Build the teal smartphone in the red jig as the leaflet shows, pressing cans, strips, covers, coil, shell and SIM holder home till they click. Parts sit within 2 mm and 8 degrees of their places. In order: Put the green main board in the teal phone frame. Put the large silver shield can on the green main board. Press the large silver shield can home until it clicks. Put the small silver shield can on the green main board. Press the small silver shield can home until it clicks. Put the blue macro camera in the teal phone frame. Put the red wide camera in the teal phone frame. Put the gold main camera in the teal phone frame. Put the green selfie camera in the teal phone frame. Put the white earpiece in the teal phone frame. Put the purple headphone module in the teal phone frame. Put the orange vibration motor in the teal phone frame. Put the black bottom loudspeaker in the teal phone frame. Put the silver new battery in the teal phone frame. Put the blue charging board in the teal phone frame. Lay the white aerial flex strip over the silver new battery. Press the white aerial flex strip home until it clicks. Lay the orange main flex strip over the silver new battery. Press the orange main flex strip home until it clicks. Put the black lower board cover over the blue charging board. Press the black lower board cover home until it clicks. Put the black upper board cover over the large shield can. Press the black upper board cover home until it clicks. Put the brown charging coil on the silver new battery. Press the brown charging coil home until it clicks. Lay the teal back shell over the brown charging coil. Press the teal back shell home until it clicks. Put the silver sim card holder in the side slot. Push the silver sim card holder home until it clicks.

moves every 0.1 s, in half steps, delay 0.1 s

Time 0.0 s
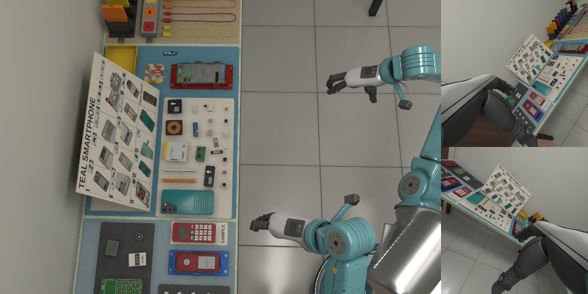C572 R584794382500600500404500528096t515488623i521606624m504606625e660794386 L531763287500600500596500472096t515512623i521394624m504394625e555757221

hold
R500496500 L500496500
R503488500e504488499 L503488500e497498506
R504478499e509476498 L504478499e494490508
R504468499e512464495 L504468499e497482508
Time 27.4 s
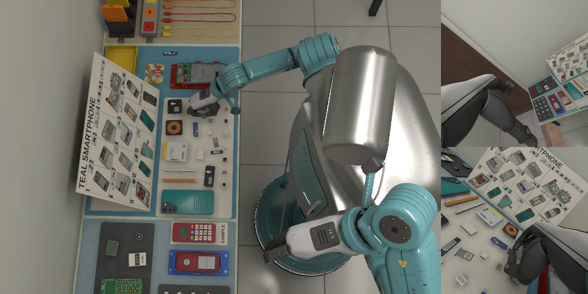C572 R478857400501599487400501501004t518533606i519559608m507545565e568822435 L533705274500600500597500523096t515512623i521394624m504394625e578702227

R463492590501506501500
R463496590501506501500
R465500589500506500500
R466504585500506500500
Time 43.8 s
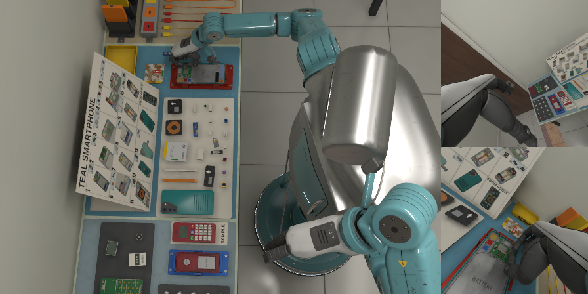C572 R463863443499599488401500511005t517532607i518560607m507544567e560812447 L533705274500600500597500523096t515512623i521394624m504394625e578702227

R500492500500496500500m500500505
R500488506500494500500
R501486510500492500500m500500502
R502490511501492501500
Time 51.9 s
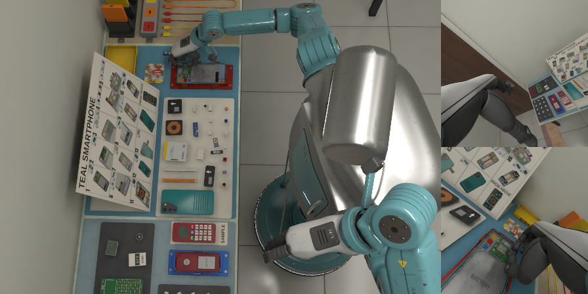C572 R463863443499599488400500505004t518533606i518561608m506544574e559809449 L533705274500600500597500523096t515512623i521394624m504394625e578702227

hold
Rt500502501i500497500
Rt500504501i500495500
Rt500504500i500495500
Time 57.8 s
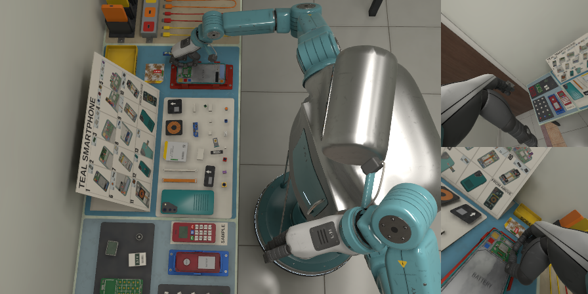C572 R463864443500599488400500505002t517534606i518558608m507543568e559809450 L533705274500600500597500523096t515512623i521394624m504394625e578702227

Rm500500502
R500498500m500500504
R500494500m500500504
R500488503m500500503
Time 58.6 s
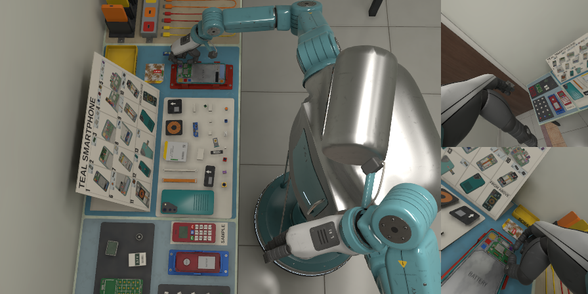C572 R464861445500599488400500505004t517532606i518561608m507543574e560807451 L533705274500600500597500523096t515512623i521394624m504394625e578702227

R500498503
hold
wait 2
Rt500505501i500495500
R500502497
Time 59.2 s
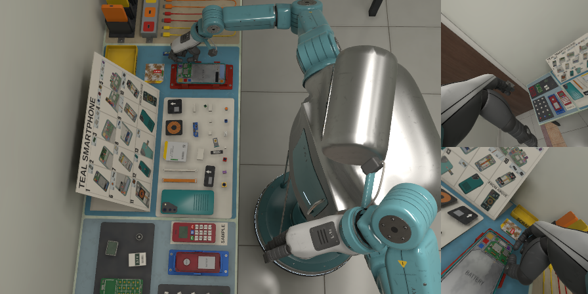C572 R464860446500599488400500505004t517533606i518560608m507543574e559807451 L533705274500600500597500523096t515512623i521394624m504394625e578702227

R500504494t500504500i500495500
R499504493501498501500i501494500
R499504493t500501500
R499506493t500502500
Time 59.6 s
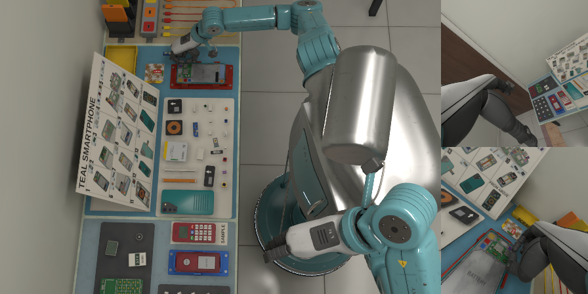C572 R463861444499599488400500504000t517537606i519553609m507543574e560808451 L533705274500600500597500523096t515512623i521394624m504394625e578702227

R500506494t500503500i500499499
R500506497t500504500i500499499
R500506497t500502499
Ri501497498m500500499
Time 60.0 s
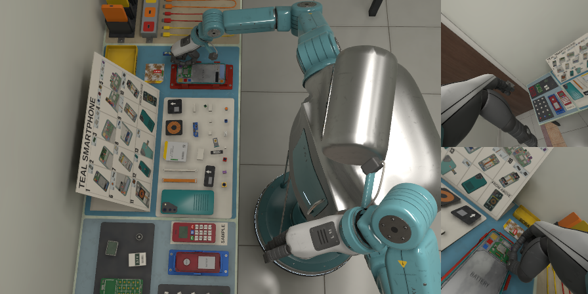C572 R463862443499599488400500504000t517540607i519552608m507543574e560808450 L533705274500600500597500523096t515512623i521394624m504394625e578702227

R500502500m500500497
R500502500
R500504500m500500497
R500506500i500498499m500500497
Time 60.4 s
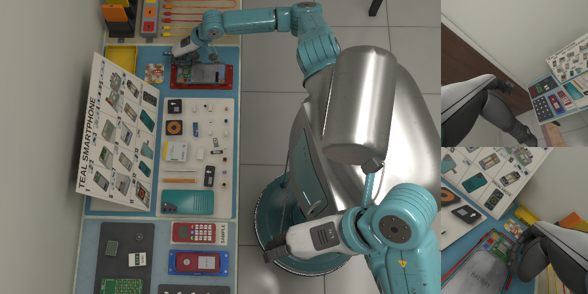C572 R463863443499599488400500504000t517539606i520551608m507543571e559809450 L533705274500600500597500523096t515512623i521394624m504394625e578702227

R500508500
R500512500t501503498i500497498
R501514501t501506497i501495497m500500498
R503518500t501507497i501494497m500500497
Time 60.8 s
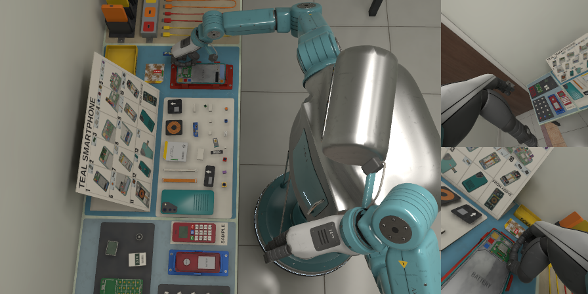C572 R463864443499599488400499504000t517540605i520550607m507543569e559809450 L533705273500600500597500523096t515512623i521394624m504394625e578702227

R503520500m500500497
R503520500m500500497
hold
R503518500m500501498
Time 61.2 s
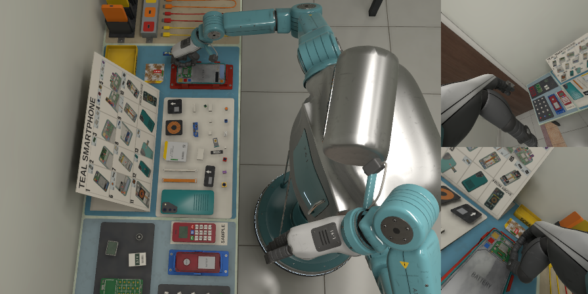C572 R463864443498599489400499504000t517540605i520550606m507544565e559809450 L533705273500600500597500523096t515512623i521394624m504394625e578702227

R503506500
R503494500m500501499
R503490500m500501499
R503488503i501494497
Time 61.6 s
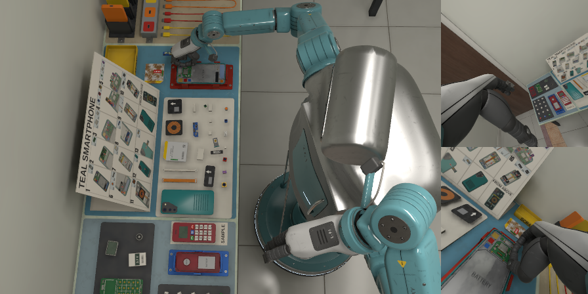C572 R463863443499599488400500504000t517540606i519550607m507545563e560809450 L533705274500600500597500523096t515512623i521394624m504394625e578702227

R501488507
R498488510
R498490510
R501494507
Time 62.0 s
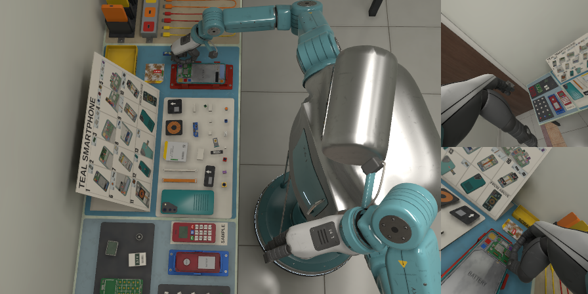C572 R463861445499599488400500504000t517540606i519550607m507545563e560807451 L533705274500600500597500523096t515512623i521394624m504394625e578702227

hold
Rt501503499i500498499m500500498
Rt501501499i500499499m500500501
Rm500499503
R500498500i500499499m500500502
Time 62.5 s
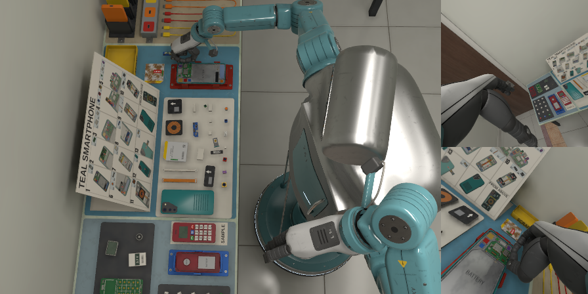C572 R464860445499599488400500504000t517539606i519551607m507545564e560807451 L533705274500600500597500523096t515512623i521394624m504394625e578702227

R503490494t500499500i500502500m500500502
R509482486t500496500i499507500m500497505
R521480470t500494500i499509500m500499505
R533482453
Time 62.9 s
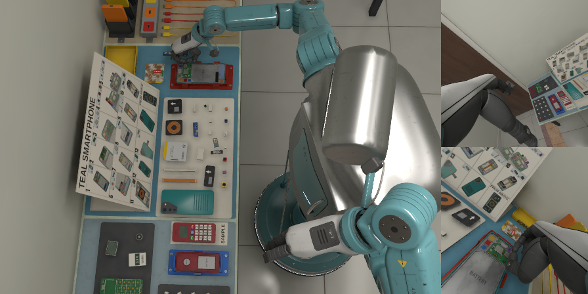C572 R466857442499599488400500504000t517536606i519557607m507543568e562807451 L533705274500600500597500523096t515512623i521394624m504394625e578702227

R547486436500498500500m500500502
R555490423m499500502
R558494418t500500501m499500505
R558500418497498500500m500500502
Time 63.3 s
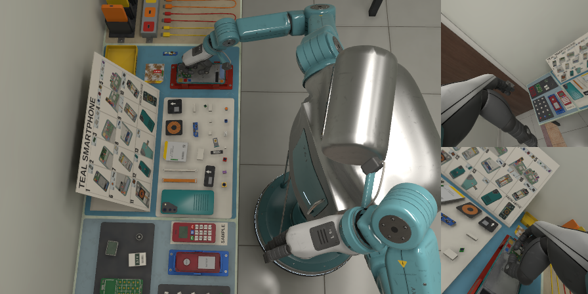C572 R477855427499599489400499503004t517533606i518561607m506543572e572810447 L533705274500600500597500523096t515512623i521394624m504394625e578702227

R558504418m500500502
R558508421
R555510423
R550514430499498499500m500501501
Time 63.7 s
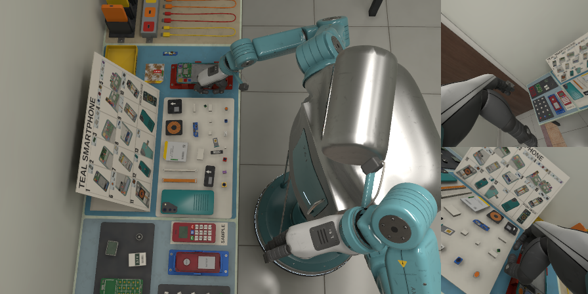C572 R489856410499599488400499502003t517533607i518561608m506543573e582814439 L533705274500600500597500523096t515512623i521394624m504394625e578702227

R543516440
R535518449
R526520463
R518520473
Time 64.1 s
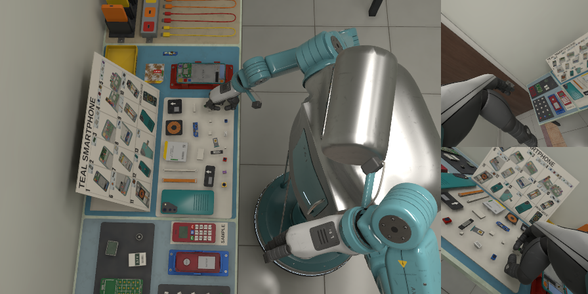C572 R496860398499599488400500502004t517533607i518561608m506544574e588817431 L533705274500600500597500523096t515512623i521394624m504394625e578702227

R511518485
R506512495
R501506499
hold
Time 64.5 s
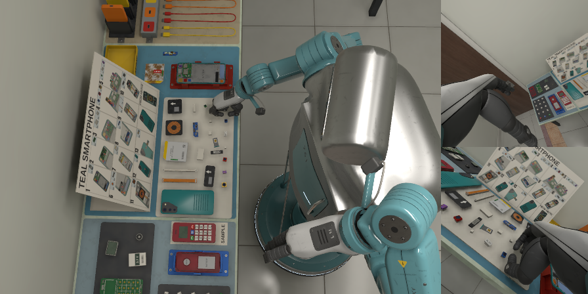C572 R498862396500599488400500502004t517533607i518561608m506544574e590818429 L533705274500600500597500523096t515512623i521394624m504394625e578702227

hold
hold
R499508496
R499518490
R499524487500502500500
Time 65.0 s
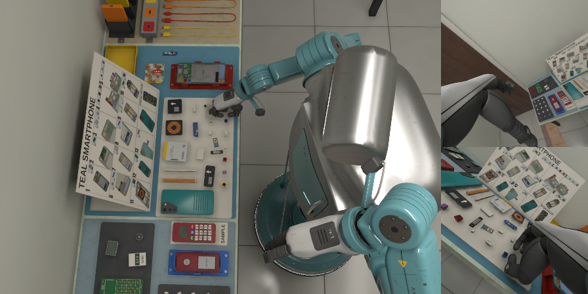C572 R497864395500599487400500502004t517533607i518561608m506544574e590818428 L533705274500600500597500523096t515512623i521394624m504394625e578702227

R499522490
R499516496
R500510500
hold
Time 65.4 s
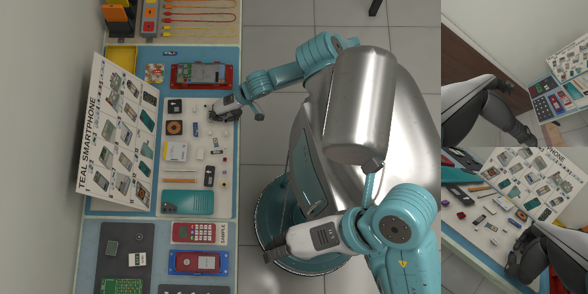C572 R497868394499599487400500502004t517533607i518561608m506544574e590820425 L533705274500600500597500523096t515512623i521394624m504394625e578702227

hold
hold
Rt500505500i500496501
hold
Ri500496500
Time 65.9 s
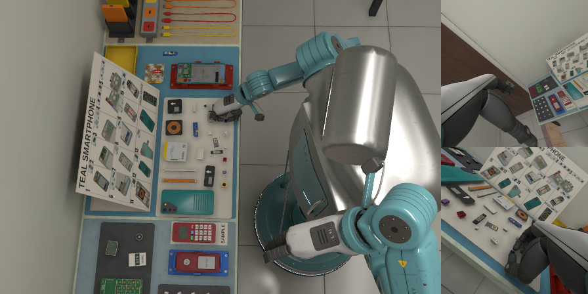C572 R497868394500599487400500502000t517537607i518558609m506544574e590820425 L533705274500600500597500523096t515512623i521394624m504394625e578702227

Rt500499500
Rt501499498i501498498m500500499
Rt501501497i501496497m500500497
R500498500
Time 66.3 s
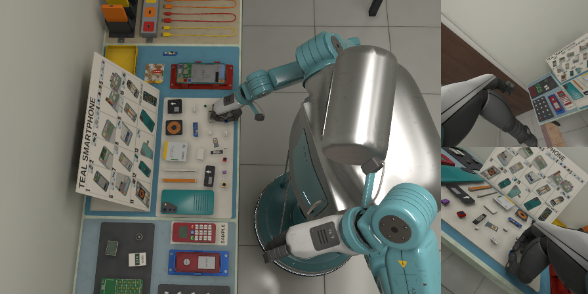C572 R497868394500599487400500502000t518536606i519557607m506544573e590820425 L533705274500600500597500523096t515512623i521394624m504394625e578702227

R500496500t500503499i500497499m500500497
R500490500m500500497
R500480500m500500497
R500476500i501497499m500500497
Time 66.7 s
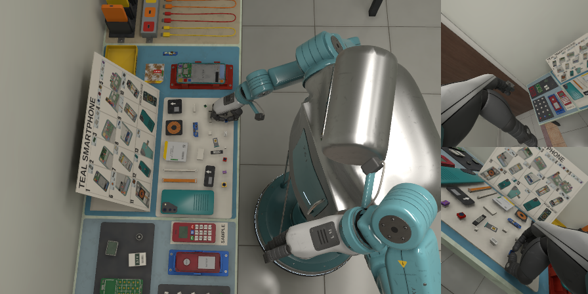C572 R497866394500599487400500502000t518536606i519556608m506544569e590819426 L533705274500600500597500523096t515512623i521394624m504394625e578702227

R499482499
R499490499m500500497
hold
hold
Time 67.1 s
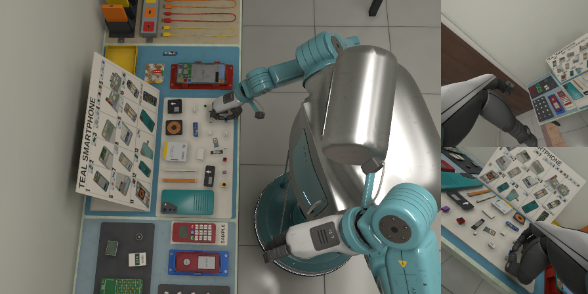C572 R497863394500599487400500502000t518536606i519556608m506544566e590819426 L533705274500600500597500523096t515512623i521394624m504394625e578702227

hold
R497490506501502499500
R491480511
R478474526500502500500
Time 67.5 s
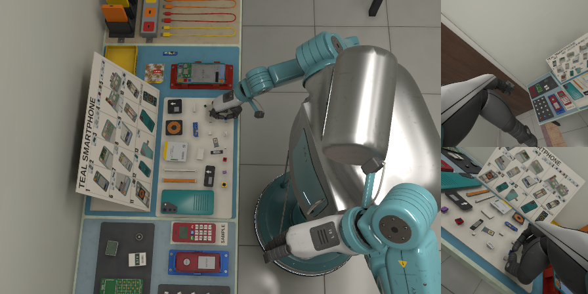C572 R496861395500599488400500503000t518536606i519556608m506544565e588820427 L533705274500600500597500523096t515512623i521394624m504394625e578702227

R464474541500502500500
R450478559500504500500
R441484569500506500500
R438490575500506500500
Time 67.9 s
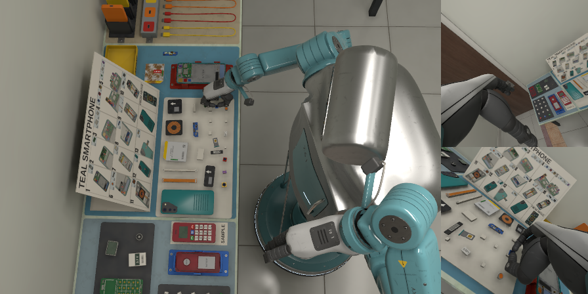C572 R487856407500599488400501506000t518536606i519556608m506544565e579818435 L533705274500600500597500523096t515512623i521394624m504394625e578702227

R437496576501506501500
R439500572501506501500
R444506567
R453510556500504500500
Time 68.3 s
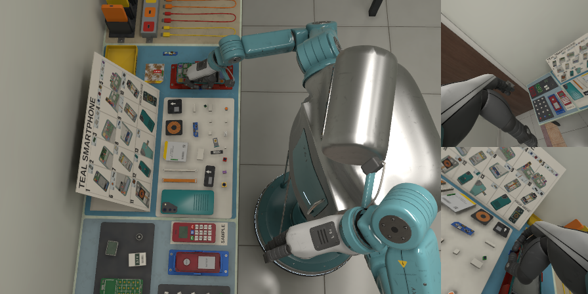C572 R474856422499599488400500510000t518536606i519556608m506544565e569816441 L533705274500600500597500523096t515512623i521394624m504394625e578702227

R461514546500504500500
R471518534501504501500
R482520525
R490516512
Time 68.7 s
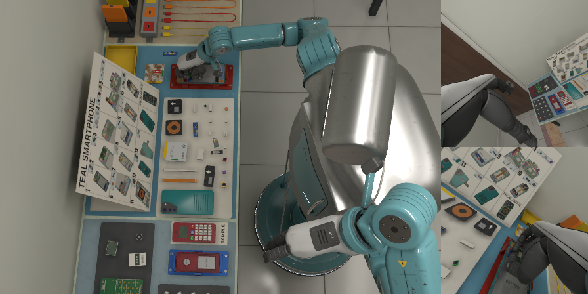C572 R468860430499599488401500512000t518536606i519556608m506544565e564816443 L533705274500600500597500523096t515512623i521394624m504394625e578702227

R494512505
R499506501
hold
hold
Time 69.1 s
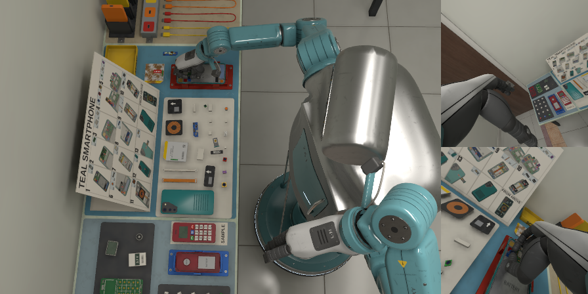C572 R467862431499599488401500512000t518536606i519556608m506544565e564816442 L533705274500600500597500523096t515512623i521394624m504394625e578702227

hold
R500508500500502500500
R499514499
R499512499
R501506499
